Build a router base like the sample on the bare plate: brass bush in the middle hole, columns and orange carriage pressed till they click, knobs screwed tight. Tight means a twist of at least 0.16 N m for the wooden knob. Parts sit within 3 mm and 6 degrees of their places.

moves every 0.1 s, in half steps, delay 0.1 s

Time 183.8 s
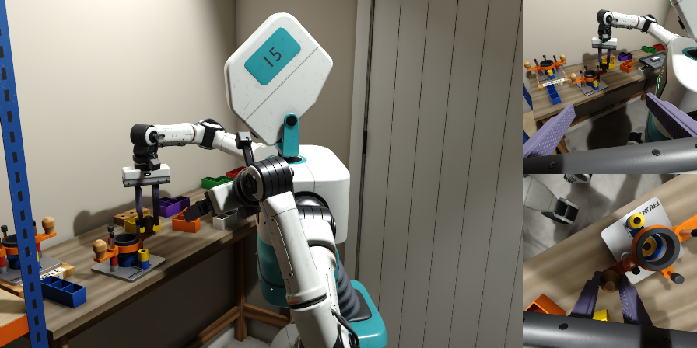C517 R419648616499600500404499474032e459594679 L479595511462546580585484550128e528632436

R500500500498604500500
R500500500498604500500e504488501
R500500500498604500500
R500500500498604500500
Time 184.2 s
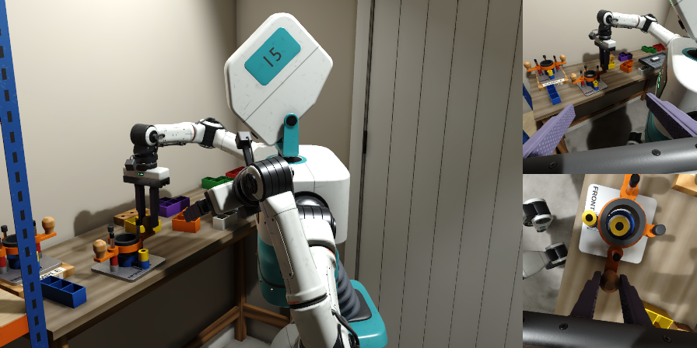C517 R419648616499600499413499550032e459592679 L479595511462546580585484550128e528632436

R500500500498606500500
R500500500498606500500
R500500500498604500500
R500500500498604500500e502486498
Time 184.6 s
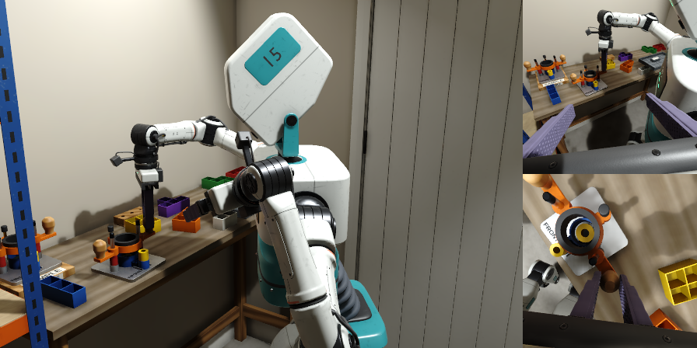C517 R419648616498600499475500597032e460591679 L479595511462546580585484550128e528632436

R500500500498604500500
R500500500498604500500
R500500500498606500500
R500500500498606500500
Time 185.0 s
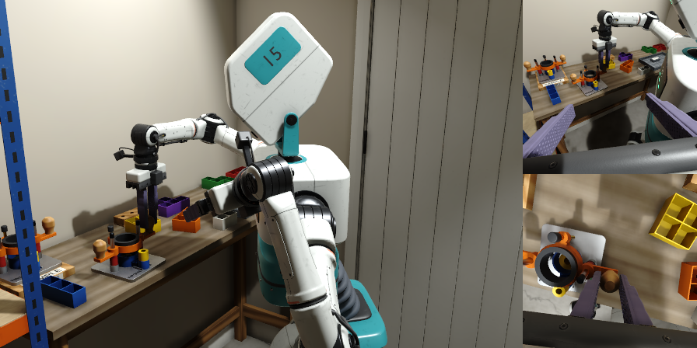C517 R419648616498600500551501586032e460589679 L479595511462546580585484550128e528632436

R500500500498604500500e504486499
R500500500498604500500
R500500500498604500500
R500500500498582500500
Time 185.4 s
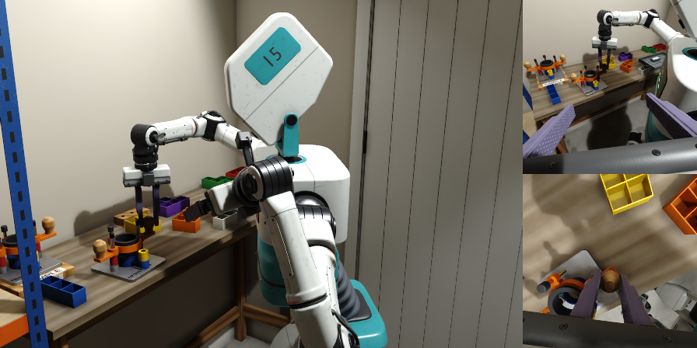C517 R419648616499600500597501524032e461586679 L479595511462546580585484550128e528632436

R500500500500540500500
hold
hold
R500500500500500500509
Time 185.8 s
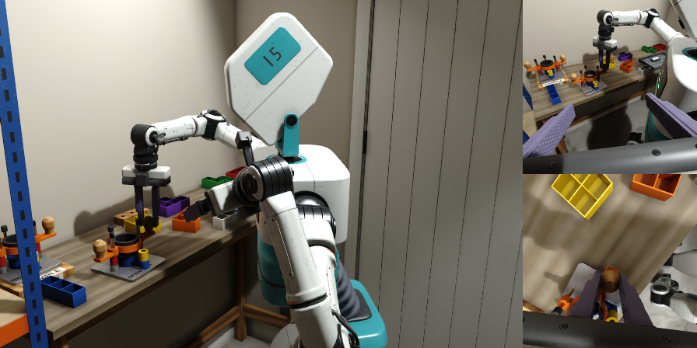C517 R419648616499600500599501487032e461586679 L479595511462546580585484550128e528632436

hold
hold
hold
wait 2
R500500500500492500500
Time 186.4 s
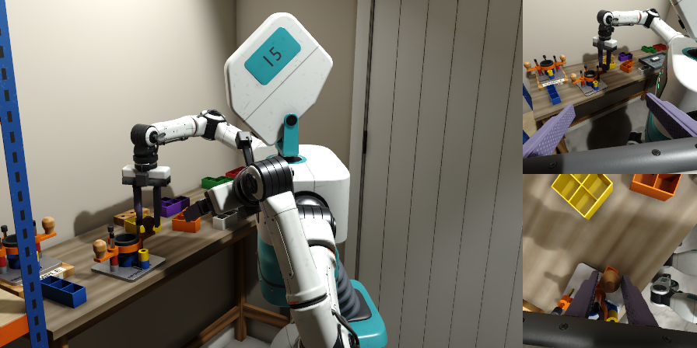C517 R419648616499600500599501487041e461586679 L479595511462546580585484550128e528632436

R500500500500456500500
R500500500500416500500
R500500500502398500500e500506502
R500500500502396500500
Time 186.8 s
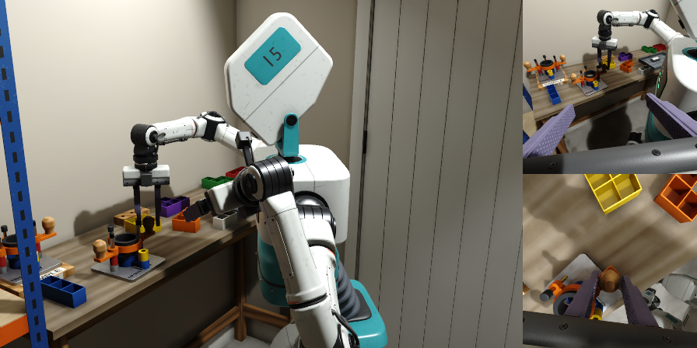C517 R419648616499600499596501529041e461587679 L479595511462546580585484550128e528632436

R500500500502396500500
R500500500500396500500
R500500500500396500500e500506502
R500500502502396502500
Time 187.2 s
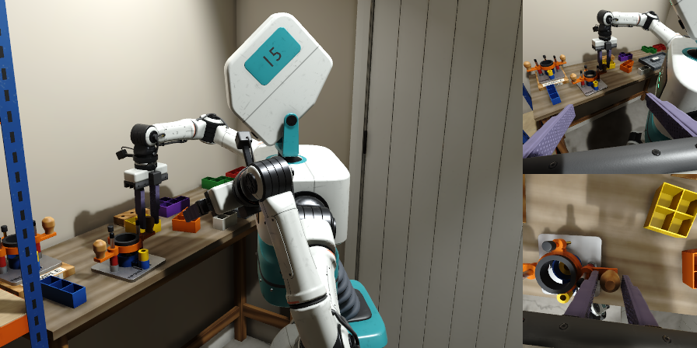C517 R419648616499600499547501588041e460589679 L479595511462546580585484550128e528632436

R500500500502396502500
R500500500502396500500
R500500500502394500500
R498500500500394500500e498506500
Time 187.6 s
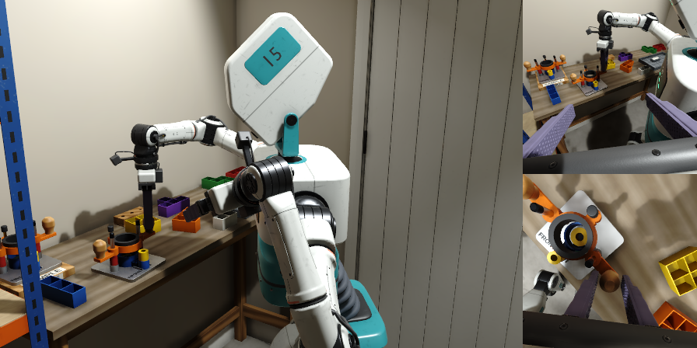C517 R419648616498600500470500595041e460591679 L479595511462546580585484550128e528632436

R500502500502396500500
R500500500502396500500
R500500500502396500500
R500500500502396500500e500500500
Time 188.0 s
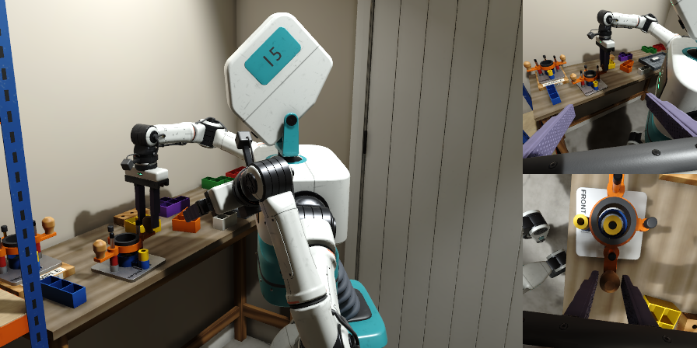C517 R419648616499600500411499546041e459593679 L479595511462546580585484550128e528632436

R500500500502396500500
R500500500502396500500
R500500500502396500500
R500500500502396500500
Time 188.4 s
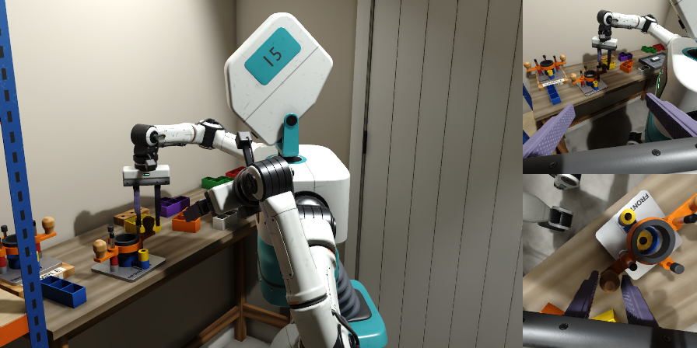C517 R419648616498600500405498469041e459594679 L479595511462546580585484550128e528632436

R500500500502394500500
R500500500502394498500
R500500500502396498500e500498500
R500500500502404500500
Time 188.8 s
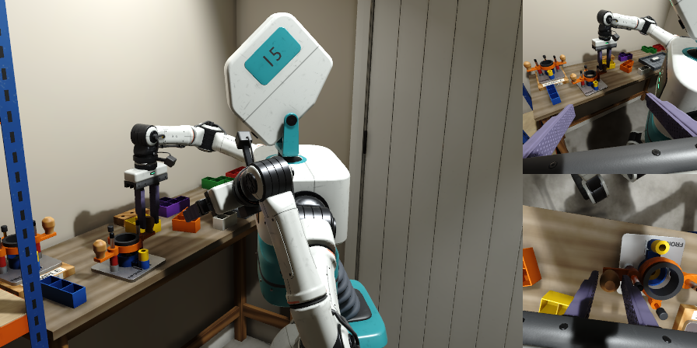C517 R419648616499600500455499411041e458596679 L479595511462546580585484550128e528632436

R500500500500440500500
R500500500500478500500
hold
R500500500500500500488
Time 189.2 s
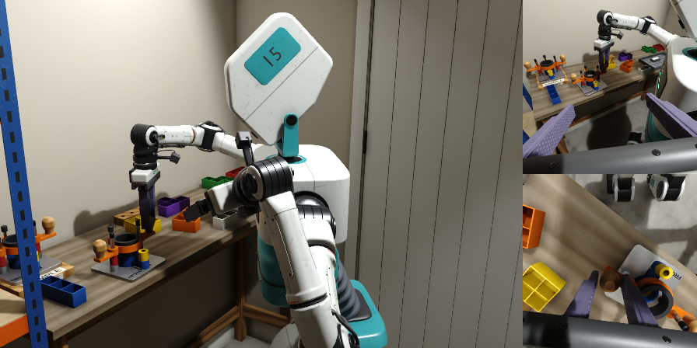C517 R419648616499600500491500400041e458596679 L479595511462546580585484550128e528632436

hold
hold
hold
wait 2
R500500500500508500500
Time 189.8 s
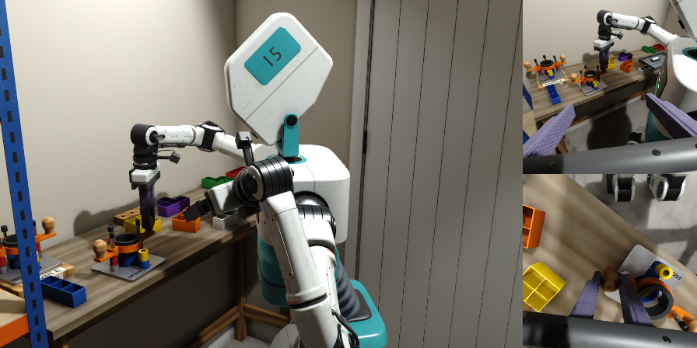C517 R419648616499600500491500400032e458596679 L479595511462546580585484550128e528632436

R500500500500544500500
R500500500500584500500
R500500500498602500500
R500500500498604500500
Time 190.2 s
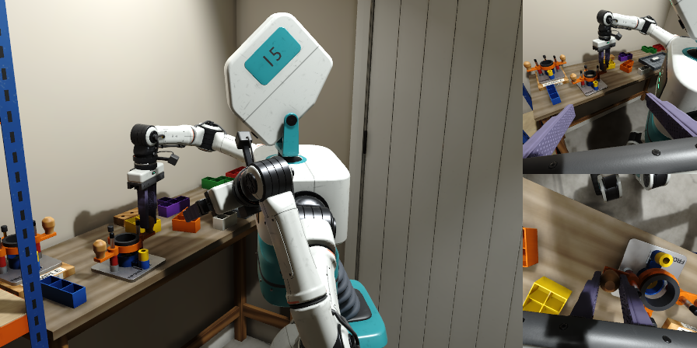C517 R419648616499600500459500409032e458596679 L479595511462546580585484550128e528632436

R500500500498604500500e502492500
R500500500498604500500
R500500500498606500500
R500500500498606500500e504488501
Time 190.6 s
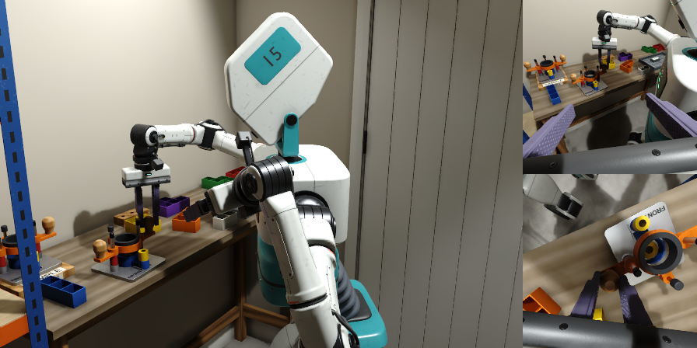C517 R419648616499600500407499464032e459594679 L479595511462546580585484550128e528632436

R500500500498604502500
R500500500498604502500
R500500500498604500500
R498500500498604500500
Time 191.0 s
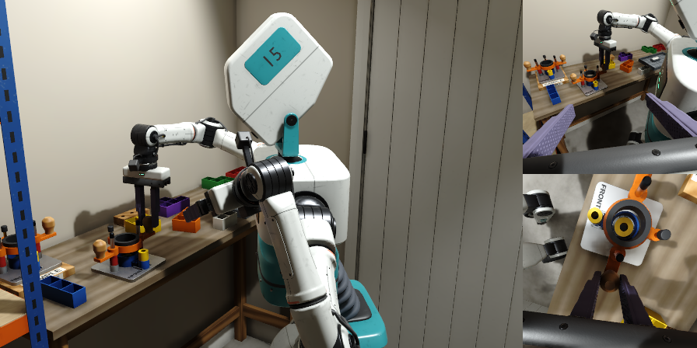C517 R419648616499600500409499541032e459593679 L479595511462546580585484550128e528632436

R498500500498606500500
R498500500498606500500e504488501
R498500500498604500500
R498500500498604500500
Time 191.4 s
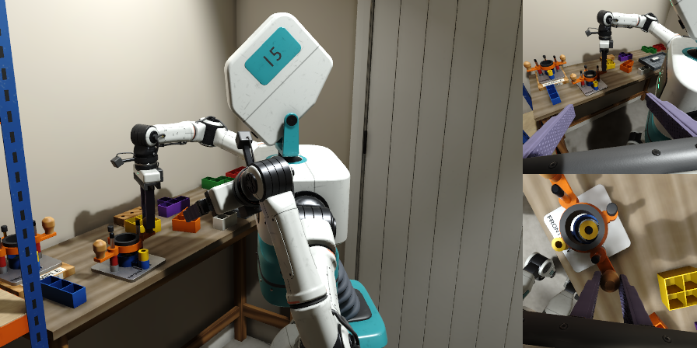C517 R420649616499600500465500594032e460591679 L479595511462546580585484550128e528632436

R498500500498606500500
R498500500498606502500
R498500500498604502500e506486501
R498500500498604500500
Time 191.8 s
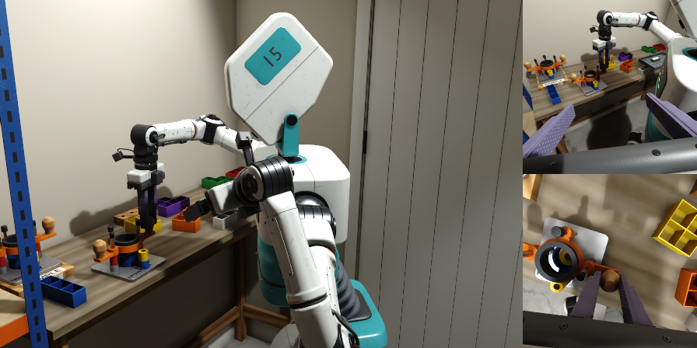C517 R419649616499600500543501591032e460590679 L479595511462546580585484550128e528632436

R498500500498604500500
R500500502498604500500
R500500502498606500500
R500500502498598500500
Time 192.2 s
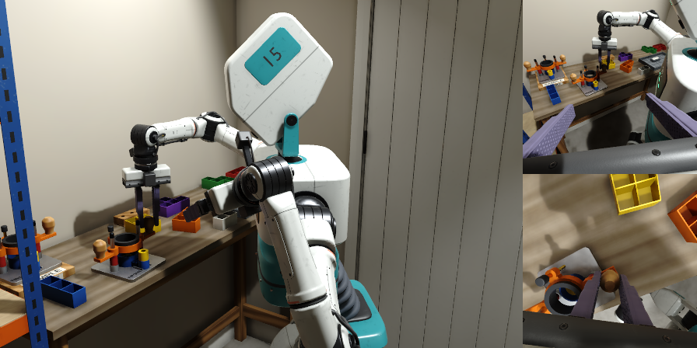C517 R419649616499600500594501534032e461587679 L479595511462546580585484550128e529632436

R500500502500560500500
R500500500500522500500
hold
hold
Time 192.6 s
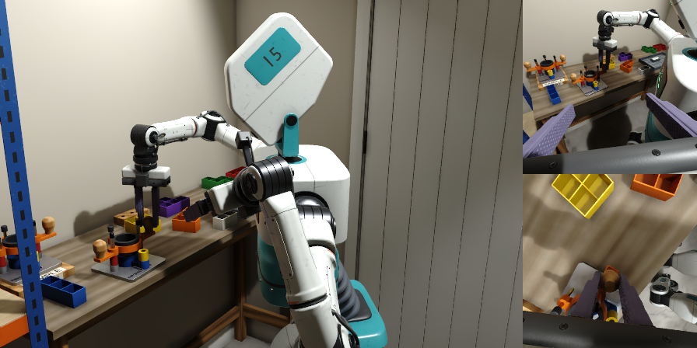C517 R419649616499600500599501487032e461587679 L479595511462546580585484550128e528632436

R500500502500500500509
hold
hold
hold
R500500500
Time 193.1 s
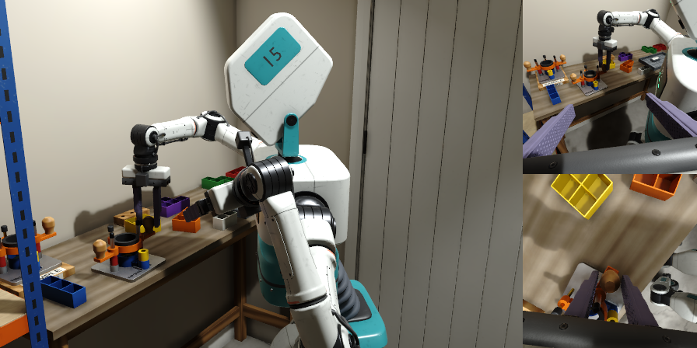C517 R419649616499600500599501487041e461587679 L479595511462546580585484550128e528632436

hold
R500500498500492500500e500494498
R500500500502456500500e502494500
R500500500502416500500
R500500500502398500500
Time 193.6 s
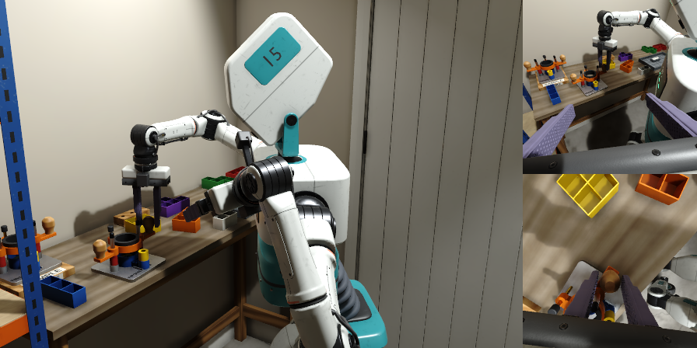C517 R419649616499600500600501501041e461586679 L479595511462546580585484550128e528632436

R500500500500396500500
R500500500500396500500
R500500500502396502500
R500500500502396502500e502502502
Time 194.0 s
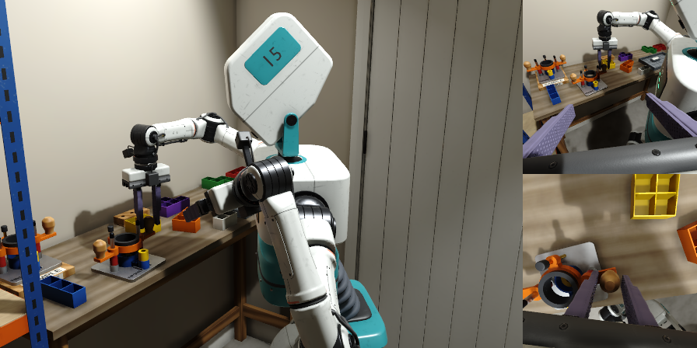C517 R419649616499600499571501571041e460589679 L479595511462546580585484550128e528632436

R500500500502396500500
R500500500502396500500
R500502500502394500500
R500500500502394500500
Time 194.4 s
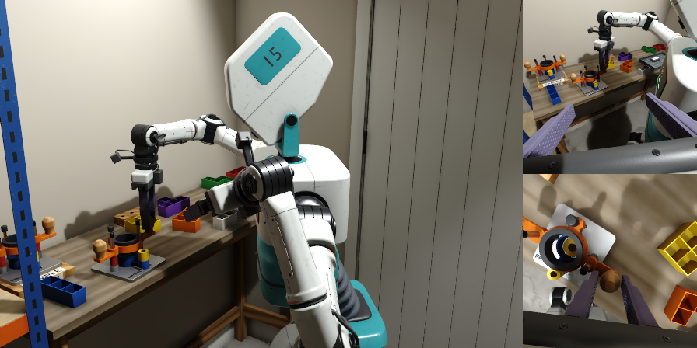C517 R419649616498600500500500600041e460590679 L479595511462546580585484550128e528632436

R500500500500396500500
R500500500500396500500
R500500500502396500500e500500500
R500500500502396500500
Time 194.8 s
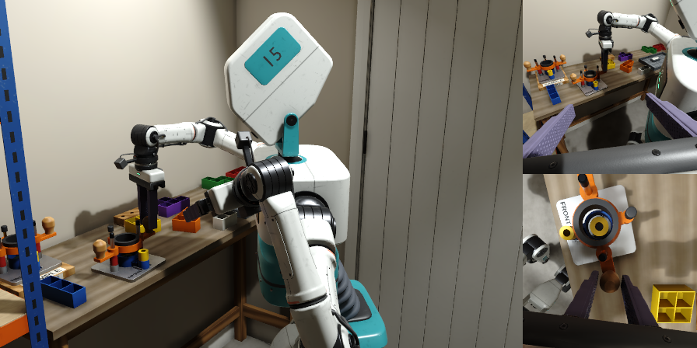C517 R419649616499600499428500570041e459593680 L479595511462546580585484550128e528632436

R500500500502396500500
R500500500502396500500
R500500500502396500500
R500500500502396500500
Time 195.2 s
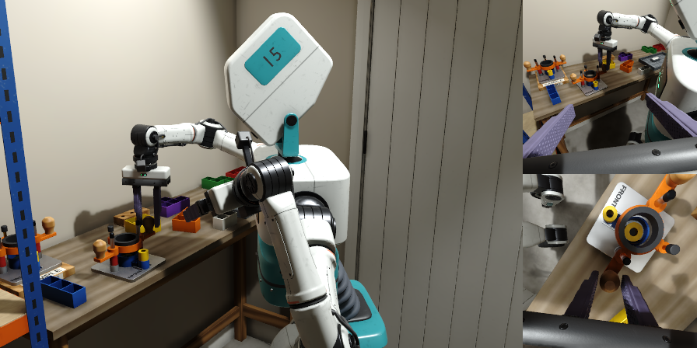C517 R419649616499600499400499498041e459594679 L479595511462546580585484550128e528632436

R500500500502394500500e500500500
R500500500502394500500
R500500500502396500500
R500502500502396500500
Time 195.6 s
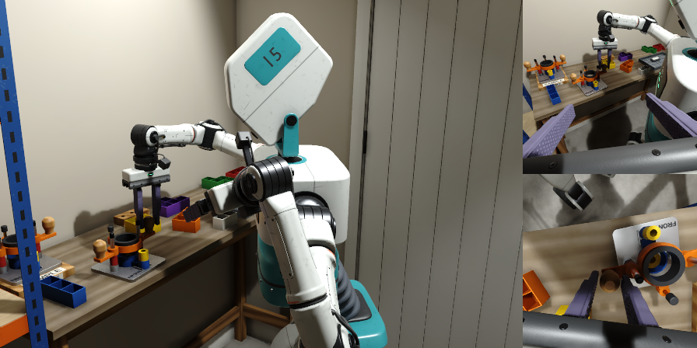C517 R419649616498600500431499428041e459595679 L479595511462546580585484550128e528632436

R500500500502402500500
R500500500500440500500
R500500500500480500500
hold
